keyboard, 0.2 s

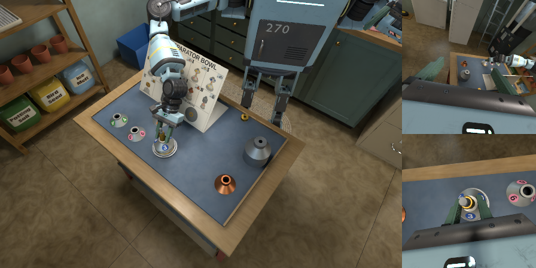R -156 807 526, -29 82 -49, -86 0 51, 35. L 488 382 558, -77 39 -50, -59 -13 80, 110. Base. Camera 903, 0 83 56, 100 0 0

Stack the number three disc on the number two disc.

R> w1 z20
